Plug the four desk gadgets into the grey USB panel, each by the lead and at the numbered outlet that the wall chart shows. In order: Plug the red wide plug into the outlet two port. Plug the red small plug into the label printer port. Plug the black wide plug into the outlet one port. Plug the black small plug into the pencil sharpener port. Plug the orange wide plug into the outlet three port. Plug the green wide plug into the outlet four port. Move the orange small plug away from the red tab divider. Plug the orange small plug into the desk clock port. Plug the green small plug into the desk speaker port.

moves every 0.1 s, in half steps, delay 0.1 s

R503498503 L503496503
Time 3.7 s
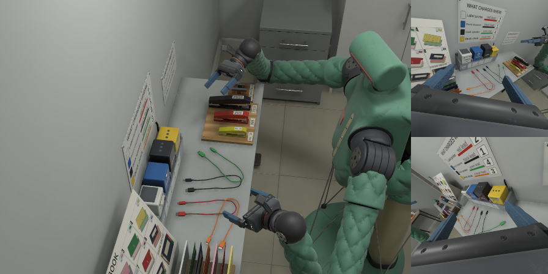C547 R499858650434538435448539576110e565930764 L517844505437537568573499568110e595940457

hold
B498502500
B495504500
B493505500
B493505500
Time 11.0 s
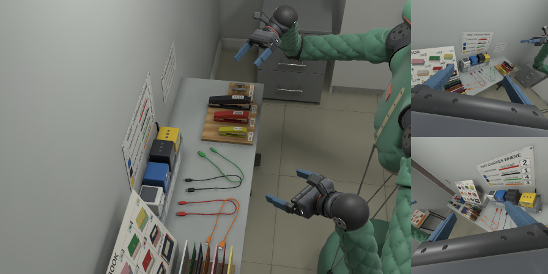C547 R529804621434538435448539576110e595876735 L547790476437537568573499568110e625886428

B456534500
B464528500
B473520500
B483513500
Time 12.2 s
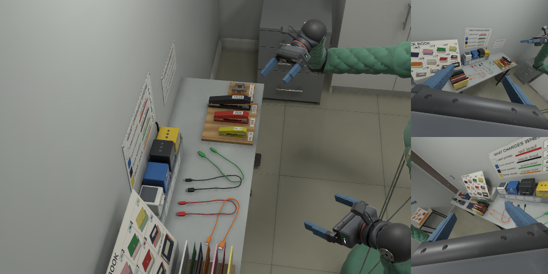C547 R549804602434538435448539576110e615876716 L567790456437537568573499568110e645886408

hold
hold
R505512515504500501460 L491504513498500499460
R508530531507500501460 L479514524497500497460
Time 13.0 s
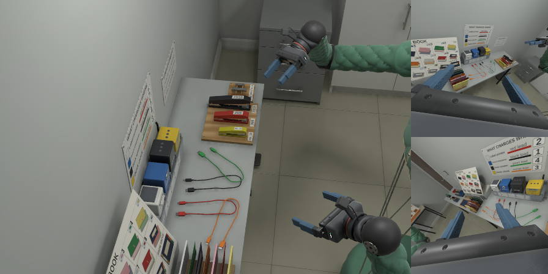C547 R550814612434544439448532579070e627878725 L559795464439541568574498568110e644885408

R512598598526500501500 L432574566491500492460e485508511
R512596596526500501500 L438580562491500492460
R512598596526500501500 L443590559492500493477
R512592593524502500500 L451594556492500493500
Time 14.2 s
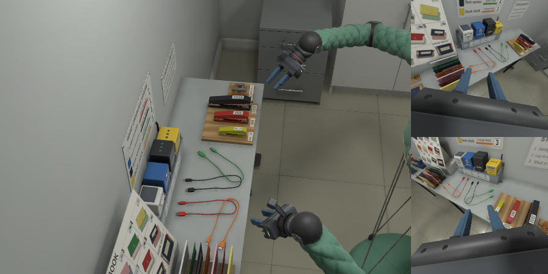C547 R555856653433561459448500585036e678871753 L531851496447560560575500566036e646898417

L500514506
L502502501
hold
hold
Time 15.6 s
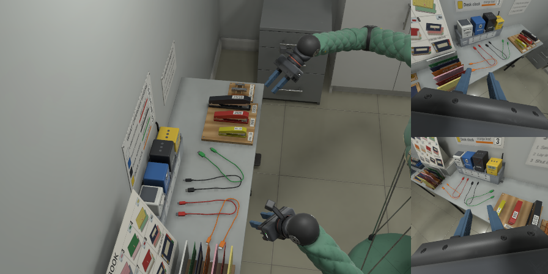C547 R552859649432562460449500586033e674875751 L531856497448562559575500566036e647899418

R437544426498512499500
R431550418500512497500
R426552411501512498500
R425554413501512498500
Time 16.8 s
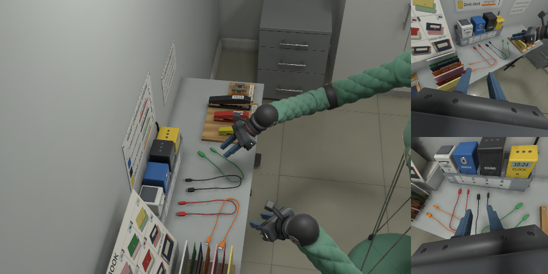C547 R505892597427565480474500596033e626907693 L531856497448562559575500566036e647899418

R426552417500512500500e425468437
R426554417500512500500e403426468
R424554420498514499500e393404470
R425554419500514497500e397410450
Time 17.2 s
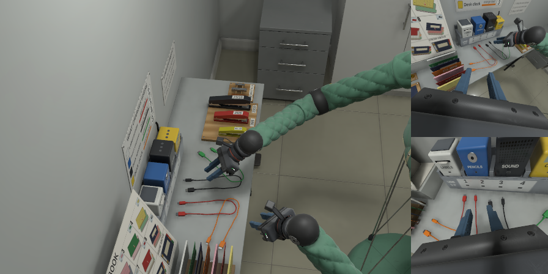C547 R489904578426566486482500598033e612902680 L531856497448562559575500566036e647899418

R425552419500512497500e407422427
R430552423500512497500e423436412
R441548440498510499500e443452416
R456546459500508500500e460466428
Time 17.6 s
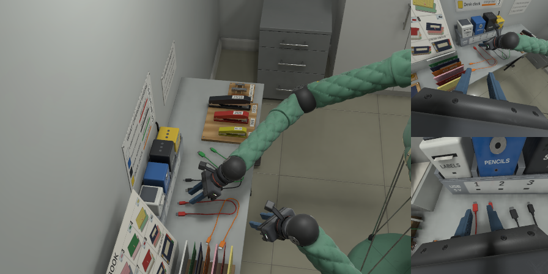C547 R474916561426567493491500600033e593886667 L531856497448562559575500566036e647899418

R473540482500508500500e475482449
R487530497e485490468
R495516503498502499500
hold
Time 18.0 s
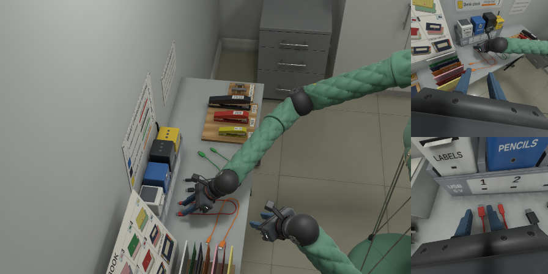C547 R468924557426567497495500600033e588881659 L531856497448562559576500566036e647899418

hold
hold
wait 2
R502498504
hold
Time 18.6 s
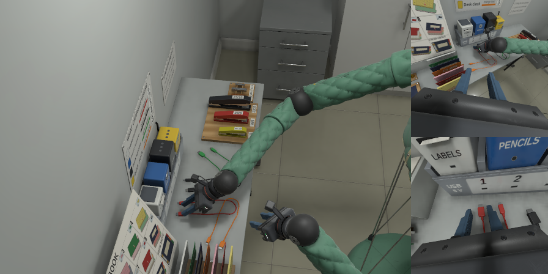C547 R468924557426568496495500600033e588881658 L531856497448562559575500566036e647899418

hold
hold
R502502501
R499510502500502500500e493496481
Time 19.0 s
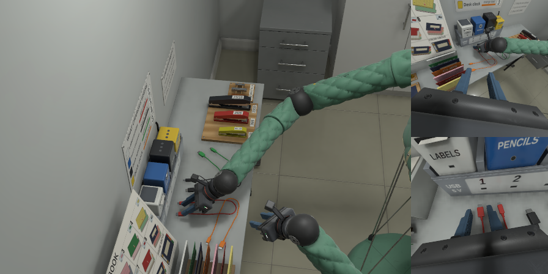C547 R468924557426568496495500600033e588881658 L531856497448562559576500566036e647899418

R496516502e492494479
R496516502502502501500e492492479
R497514500e494496479
R497510500500502500500e494496479
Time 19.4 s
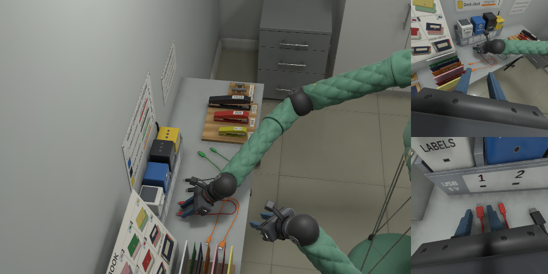C547 R467928557426568498497500600033e587880657 L531856497448562559575500566036e647899418

R499504502
hold
hold
R504496501500500500467
hold
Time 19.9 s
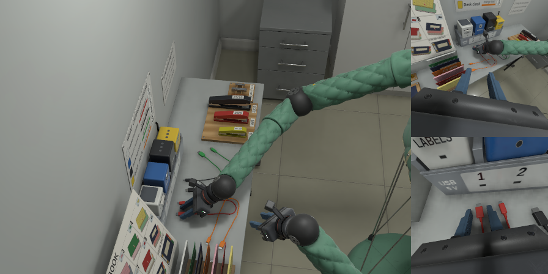C547 R466930557426568498497500600033e587880656 L531856497448562559576500566036e647899418

hold
R502496501
hold
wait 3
R506478502e487478497
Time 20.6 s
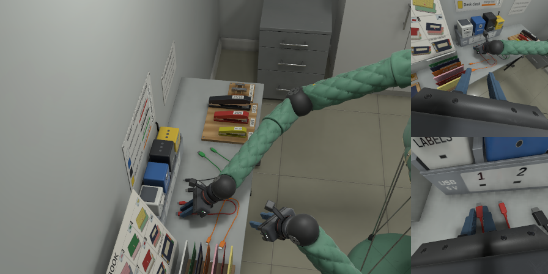C547 R466930557427568498498500600016e587880656 L531856497448562559576500566036e647899418

R509460508499504502500e476454509
R509456535499510502500e472438526
R511470563500516500500e476436537
R511484581500520500500e480434544
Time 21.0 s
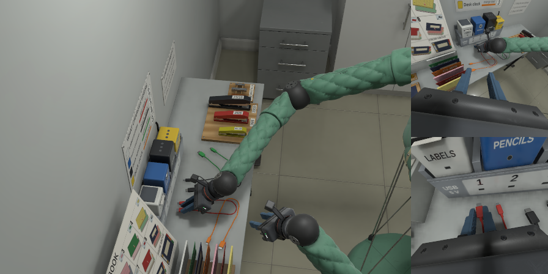C547 R467924560426567501501500600016e583872661 L531856497448562559576500566036e647899418

R507492586500520500500e484438539
R497498567500514500500e489462519
R487498539498510499500e493484496
R480500520e493500481
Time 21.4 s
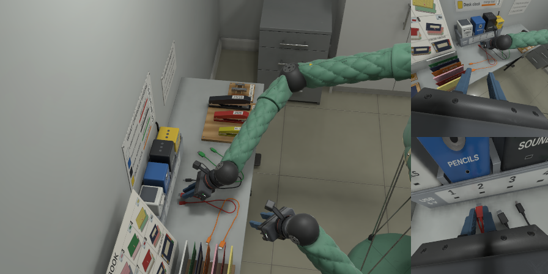C547 R468922575426566510513500599016e581860672 L531856497448562559575500566036e647899418

R476494509
R485496505
hold
hold
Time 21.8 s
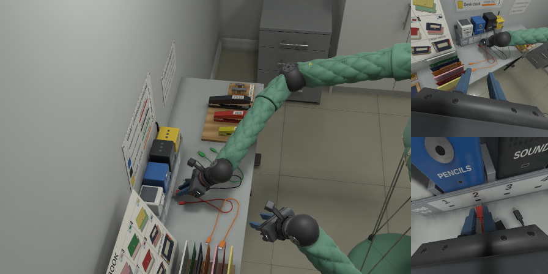C547 R464923578427567511515501599016e580859670 L531856497448562559575500566036e647899418

hold
hold
R497496503
R495496503
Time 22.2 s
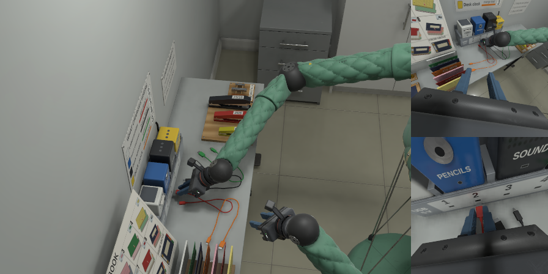C547 R464923578427567511515501599016e580859671 L531856497448562559576500566036e647899418

R492496503
R492496503
R490496505
R492494503502500501500
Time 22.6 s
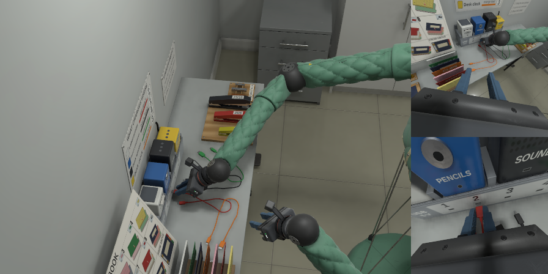C547 R462923578427567511515501599016e580859670 L531856497448562559576500566036e647899418

R489494504
R486494504
R485496505
R483496507
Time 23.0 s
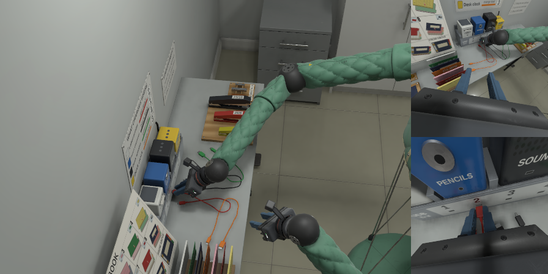C547 R460923578428568511515500599016e579858668 L531856497448562559576500566036e647899418

R486496507
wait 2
R499494502
R504494501
R507494501
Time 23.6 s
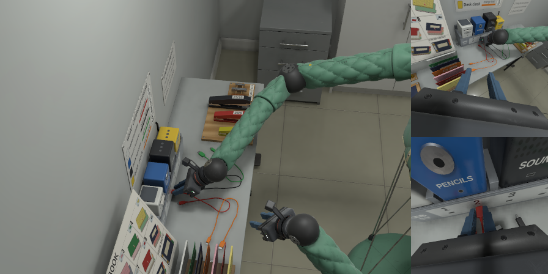C547 R459923578427568511515500599016e579858668 L531856497448562559576500566036e647899418

hold
hold
R506494500500500500515
hold
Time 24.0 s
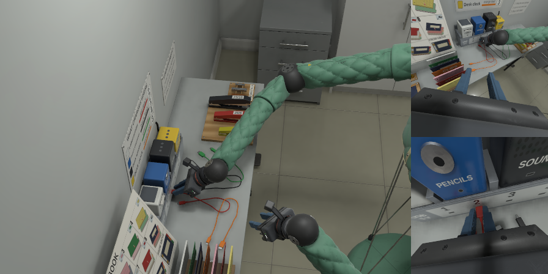C547 R460923578426567511515500599016e579859669 L531856497448562559576500566036e647899418

hold
hold
R503496503
R510488501
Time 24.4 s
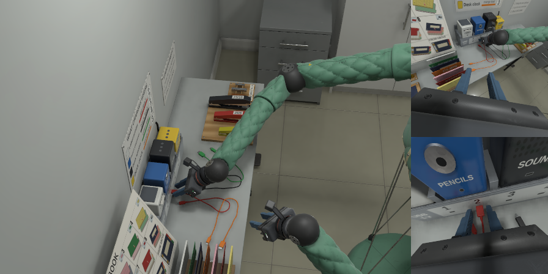C547 R460922578426567511515500599031e579858669 L531856497448562559576500566036e647899418

R516478500
R518472497
R520472496500498500492
R518478495500496500500
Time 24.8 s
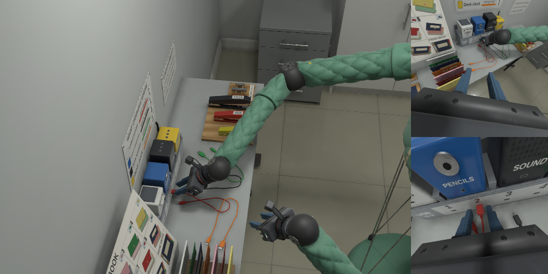C547 R462919578426567511515500599031e579857670 L531856497448562559576500566036e647899418

R517484493500494500500
R514492491498492499500
R513496488498490499500
R510500485500488500500
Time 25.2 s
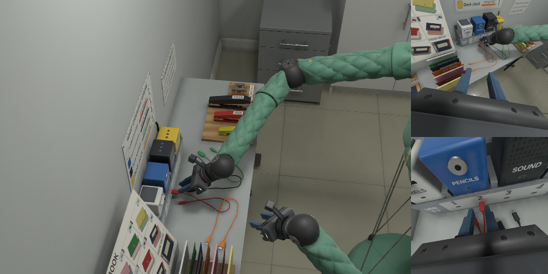C547 R465916576426567508511500599023e580856673 L531856497448562559576500566036e647899418

R510502482500486500500
R510504482500484500500e497498492
R510506482500484500500
R510504482500484500500
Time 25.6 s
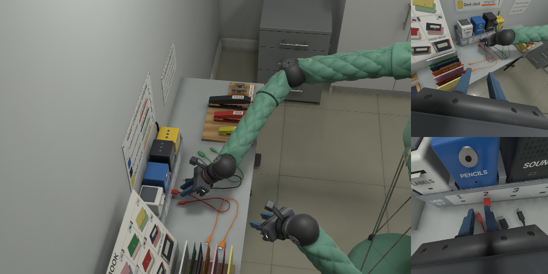C547 R467917572426567501502500600023e580856674 L531856497448562559576500566036e647899418

R512504484500486500500
R510504485500486500500
R509508484500486500500
R505512488498490499500
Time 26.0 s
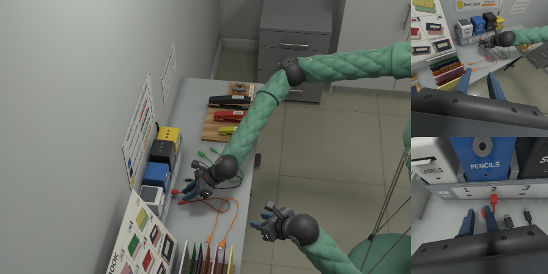C547 R469919569426567494491500600023e580856675 L531856497448562559576500566036e647899418

R501518493498492499500
R497524497
R494526500
R495520506
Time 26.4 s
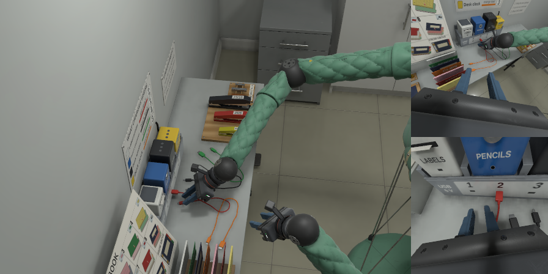C547 R468923567427568489485500599023e580858674 L531856497448562559576500566036e647899418

R495512514
R497504521
R497500524e498498499
R500496516
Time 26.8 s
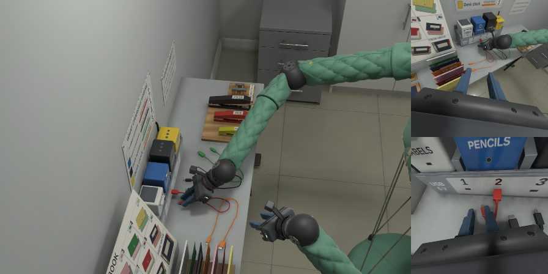C547 R467927569427568489485500599023e581859674 L531856497448562559576500566036e647899418

R501496508
hold
hold
hold
R502502501500502500500
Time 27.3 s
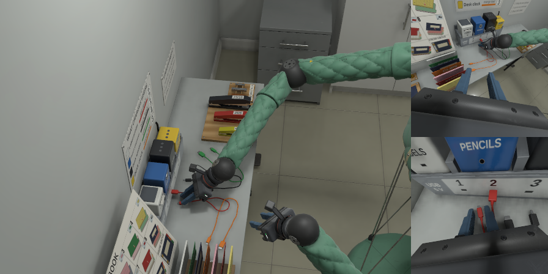C547 R467927571427568489485500599023e581859675 L531856497448562559575500566036e647899418

R500508500502504501500
R498510499502506501500
R500510500500506500500
R502504501500504500500
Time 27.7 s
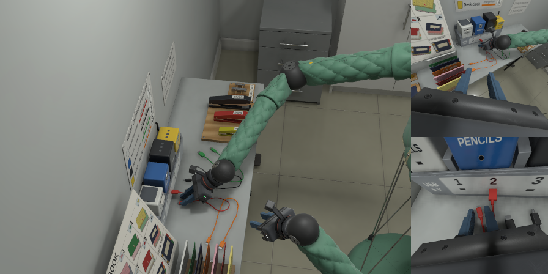C547 R466929571427568491488500599023e581860673 L531856497448562559576500566036e647899418

R503500500
hold
R502498501500500500477
hold
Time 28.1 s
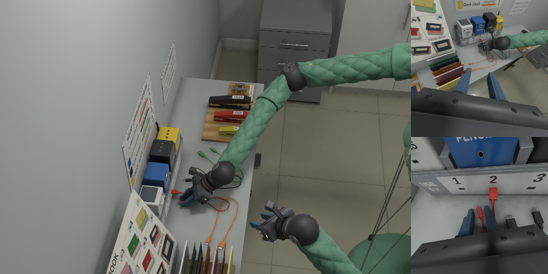C547 R466930570427568493489500599023e581861672 L531856497448562559576500566036e647899418

hold
R504496501
hold
hold
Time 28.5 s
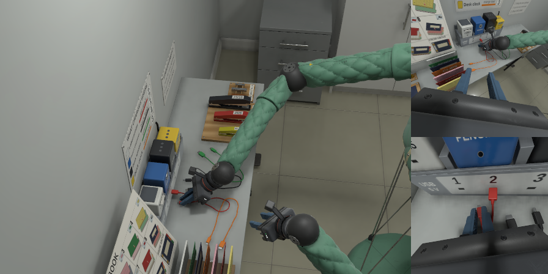C547 R466930570427568493489499599011e581861672 L531856497448562559576500566036e647899418

R502496501
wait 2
R509480502
R516462500500502500500
R520446499500504500500
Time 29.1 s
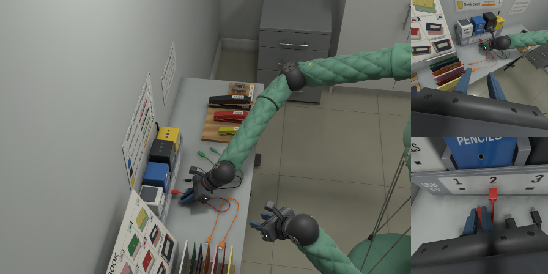C547 R467928570427568493490499599011e581860673 L531856497448562559576500566036e647899418

R519438490499506502500e490478494
R508438473499512502500
R494444449500518500500
R481454428500522500500
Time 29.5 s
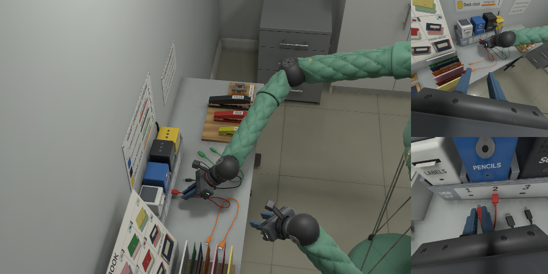C547 R469916566426567497496500600011e580856674 L531856497448562559575500566036e648899418

R473454418500524500500e469486380
R475462428500522500500e467462383
R479466445500518503500e472456401
R480476472499512502500e485476429
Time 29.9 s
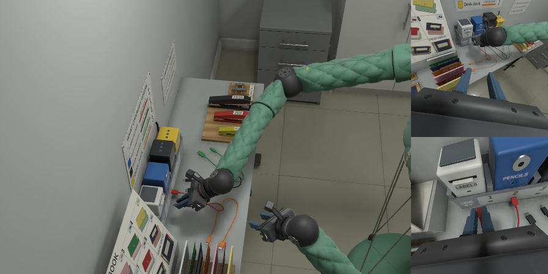C547 R463909551427567509512500599011e573851653 L531856496449562559576500566036e647899418

R481486489
R476492500500502500500
R478496504
R487496502
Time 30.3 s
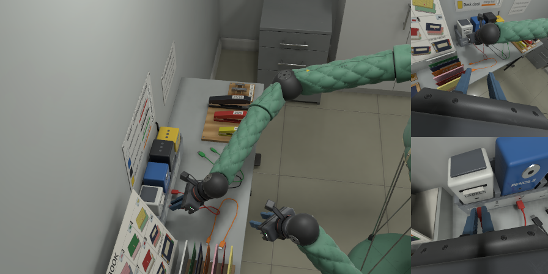C547 R458907548427567512516500599011e571847645 L531856497448562559576500566036e647899418

R497496500
hold
hold
hold
R503496503
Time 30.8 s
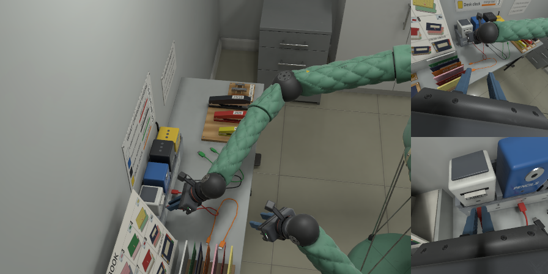C547 R457907548427567512516500599011e571847644 L531856497448562559575500566036e647899418

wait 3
R497496503
R493494502
R490494502
R492496503
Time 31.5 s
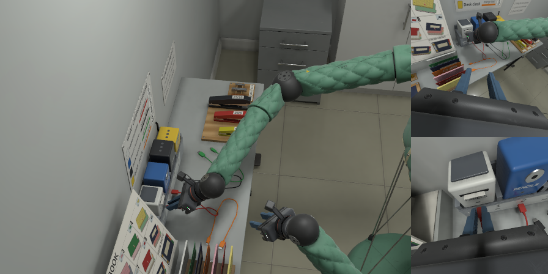C547 R456907548427567512516500599011e571847643 L531856497448562559576500566036e647899418

R490496505
R490496505
R490494505
R490494505
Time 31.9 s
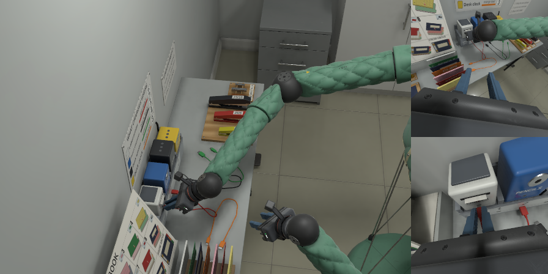C547 R454907549427568511516500599011e571847642 L531856497448562559575500566036e647899418

R486494507
R485494505
R485494505
hold
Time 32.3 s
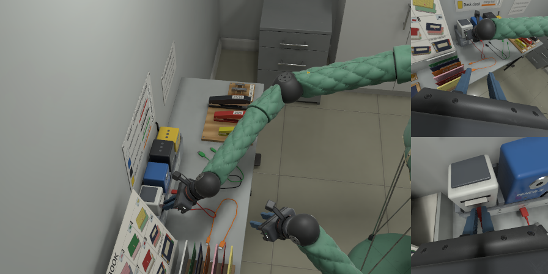C547 R452907549428568511516500599011e571847641 L531856497448562559575500566036e647899418

hold
R500494503
R507494501
R508494499
hold
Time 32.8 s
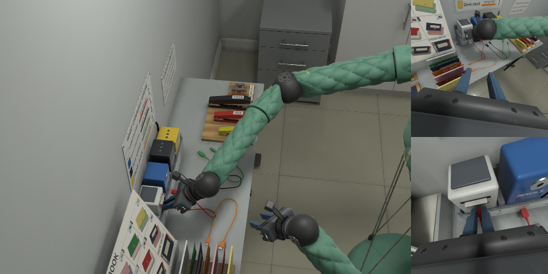C547 R452907549427568511516500599011e571847641 L531856497449562559576500566036e647899418

hold
hold
hold
R504494501499500502515
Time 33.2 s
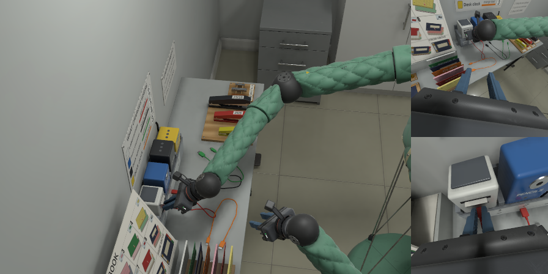C547 R453907549427567512516500599011e571847641 L531856497448562559576500566036e647899418

hold
hold
hold
R503496503
